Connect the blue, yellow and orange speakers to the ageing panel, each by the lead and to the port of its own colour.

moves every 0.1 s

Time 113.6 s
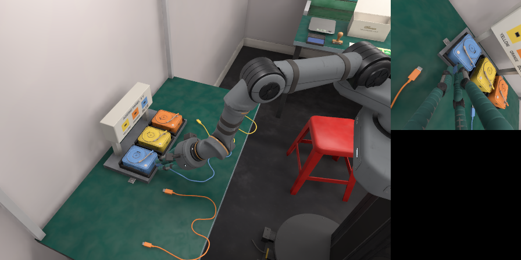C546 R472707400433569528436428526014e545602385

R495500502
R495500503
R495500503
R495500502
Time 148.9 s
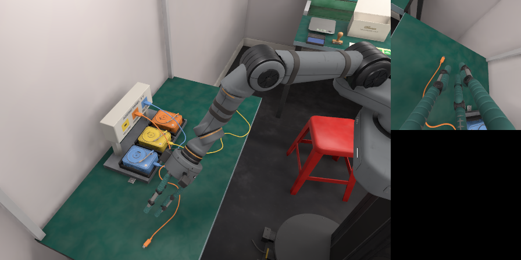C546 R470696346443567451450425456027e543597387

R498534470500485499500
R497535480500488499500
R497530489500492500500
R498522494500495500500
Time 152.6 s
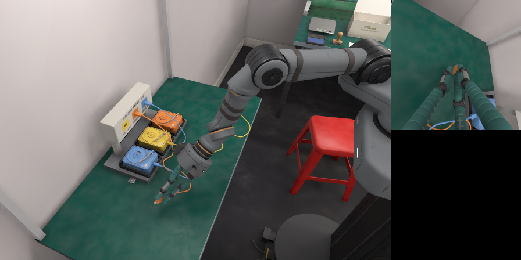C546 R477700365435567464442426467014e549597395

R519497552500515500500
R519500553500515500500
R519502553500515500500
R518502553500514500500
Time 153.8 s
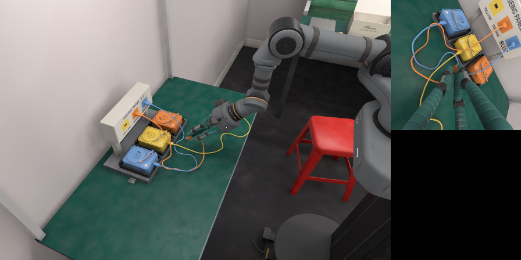C546 R502701433426567510434426509014e566594424

R500510546500517500500
R491513537501517500500
R487512525501514500500
R489509515501510500500
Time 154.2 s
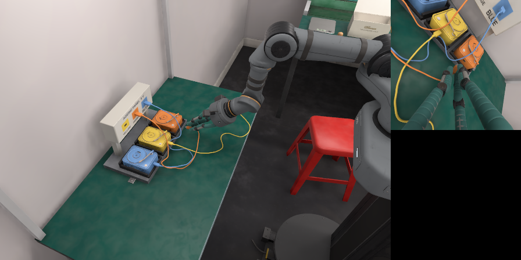C546 R500706450430567526438426524014e565599427

R494504507
R498501501
R499500499500500500500
hold
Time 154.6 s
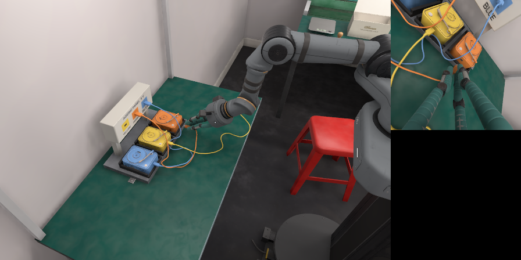C546 R498707451431567529439425526014e563601426

hold
hold
hold
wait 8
R496498502500502499500
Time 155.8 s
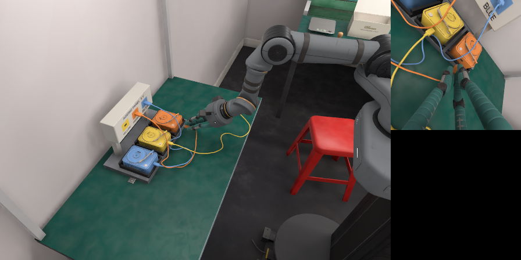C546 R498707451432567530439426526014e563601426

R493497503500503499500
R492498503
R493499503
R494500503
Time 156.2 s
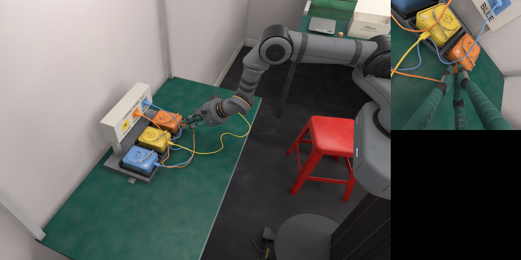C546 R495706453433567531439426528014e561600426

R494500503
R495500502
R495500502
R494499502
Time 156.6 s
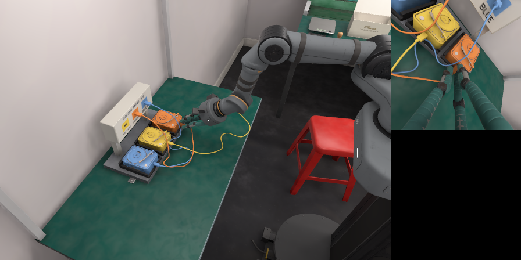C546 R493707454433567531439426528014e561601426

R494499503
R493500503
R491500504
R490500504
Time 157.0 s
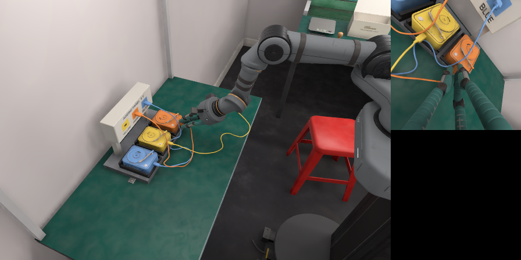C546 R492706454434568531438427528014e560601426

R489500504
hold
R492499503
R495499502
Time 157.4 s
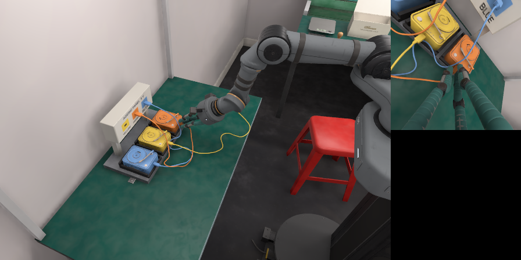C546 R491707454434569531438427528014e560601427

R499499501
R501499499
R503499498
hold
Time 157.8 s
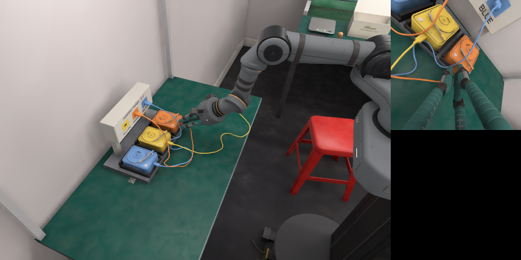C546 R492706454433567531439426528014e560601426

hold
R503499500500500500512
hold
R502500499
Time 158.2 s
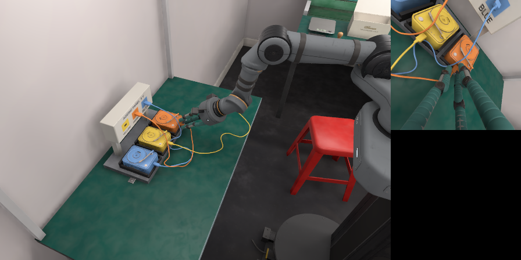C546 R492706454433567531439426528025e561601426

hold
hold
hold
hold
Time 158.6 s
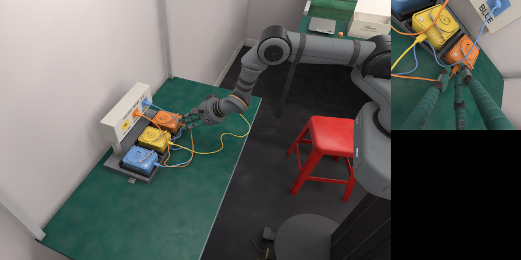C546 R492706454433567531439426528027e561601426

R507491498500502500500
R515483497500503500504
R526477500500506501500
R536477506500508501500
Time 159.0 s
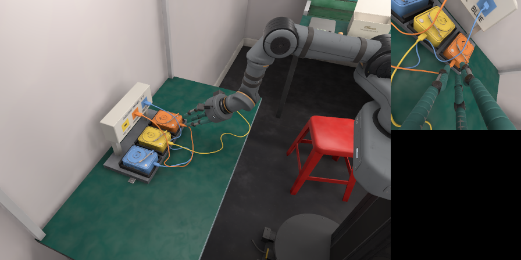C546 R501699453434567535441425531031e563594424

R541485516501510501500
R543495525501512500500
R543503529501512500500
R543505530501512501500
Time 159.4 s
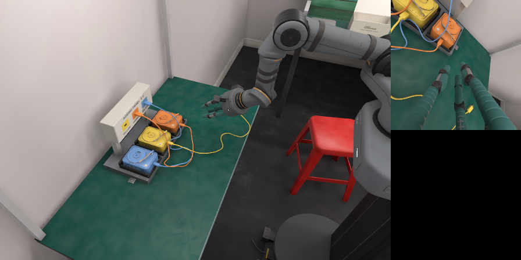C546 R519697463440566546448425540031e569590427

R543505531501512501500
R543505531501512501500
R543505530501512501500
R543505530501512501500
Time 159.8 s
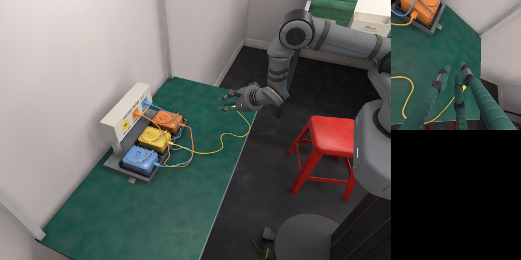C546 R537699476448564557457423547031e576592433

R542507530501512500500
R539510530501512500500
R529518528501511501500
R518526523500510501500
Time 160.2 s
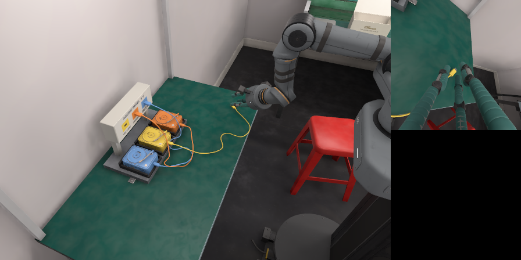C546 R552705489458563565466422553031e582598440

R508526515500508500500
R501519508501505500500
R498510503
R500503501
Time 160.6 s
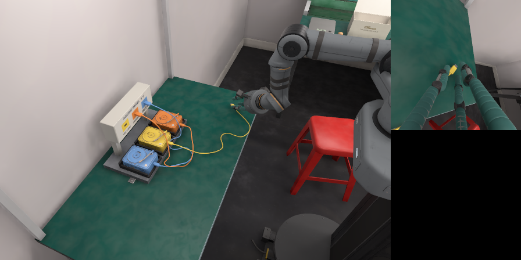C546 R553712492462562568469422554031e581607441

hold
hold
hold
R499503502500502500496
R499507505500504500500
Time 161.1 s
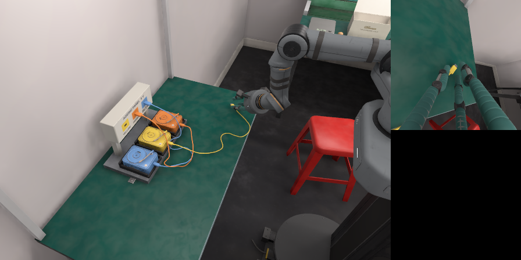C546 R553712492462562569470422555031e581607441

R499509505500504500500
R499509502
R500508501500501500500
R501507500
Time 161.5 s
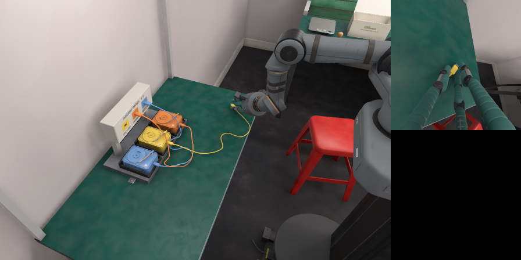C546 R552716494465562570472422556027e579611441

R500504500
R499502500500500500473
R499503500
R500504500
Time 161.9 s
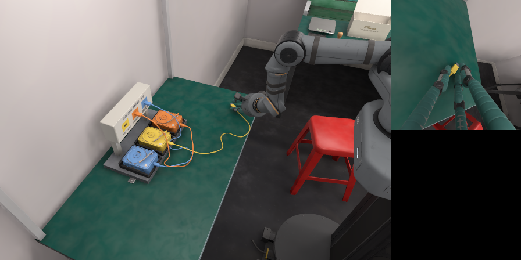C546 R553717494465562570472422556024e579612441

R499503500
hold
hold
hold
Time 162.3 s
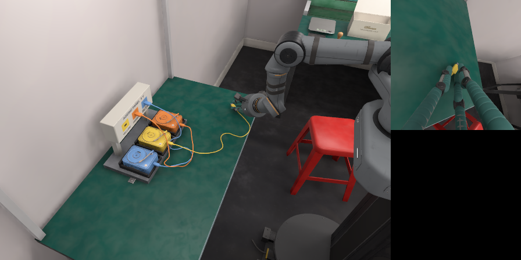C546 R553717494465562570472422556019e579613441

hold
hold
R499500500
R499491500
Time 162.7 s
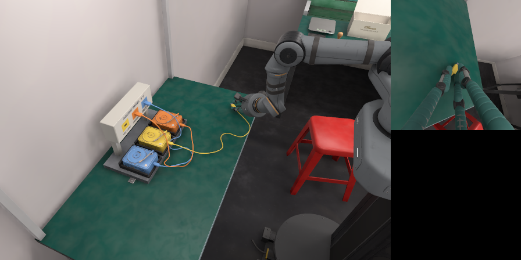C546 R552717494465562570472422556018e579612441

R498480498499499500500
R495472492499498500500
R491470485500496500500
R485469475501494500500
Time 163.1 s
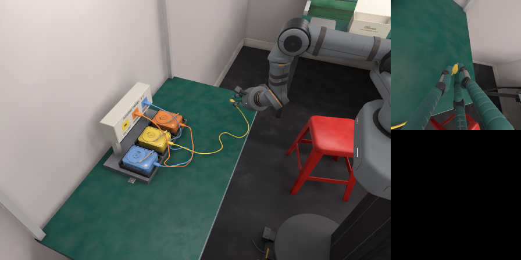C546 R550705489462563568470422555018e579601439

R480468467501492500500
R476467462500491500500
R475468461500490500500
R471472460500490500500
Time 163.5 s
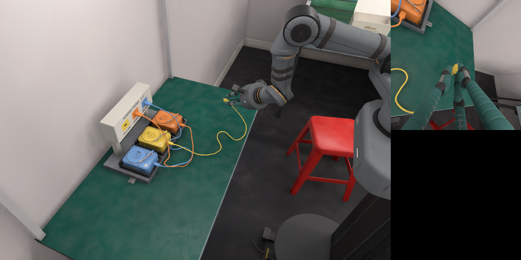C546 R540691473453563562462422550018e576588428

R468476461500490500500
R463481462500491500500
R460485464500491500500
R457489466501492500500
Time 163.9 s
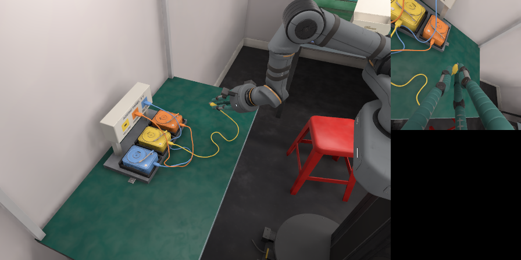C546 R524683457445563555456422544018e572579417

R456492467500492500500
R455493466500492500500
R455493466500492500500
R455493467500492500500
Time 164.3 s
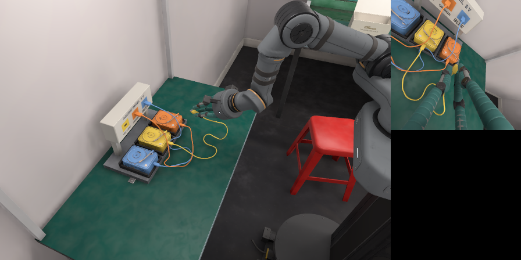C546 R504681443439563549451422539018e565577408

R455493467500492501500
R456493467500492501500
R456494467500492500500
R456494467500491500500
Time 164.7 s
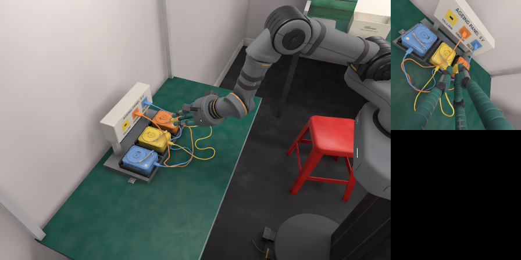C546 R485678429434563541446422533018e558578401

R455494468499492500500
R453495475499492501500
R453497483500493501500
R455500494500494501500
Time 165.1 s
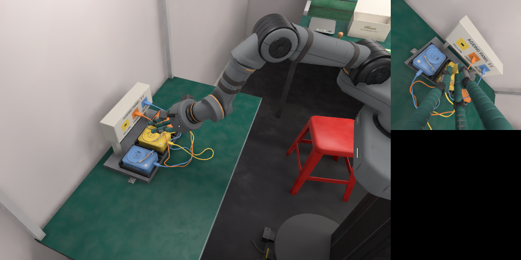C546 R465677419430563534443422527018e550580397

R459501501500495501500
R468502506500496501500
R477502506
R488501505
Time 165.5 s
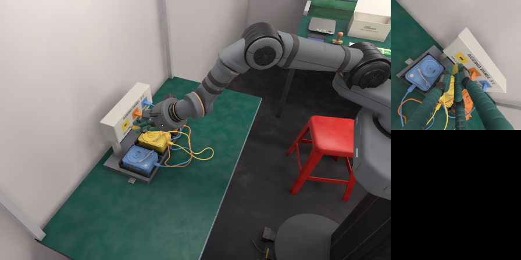C546 R452678421428562531443422525018e544586398

R496500502
hold
hold
hold
hold
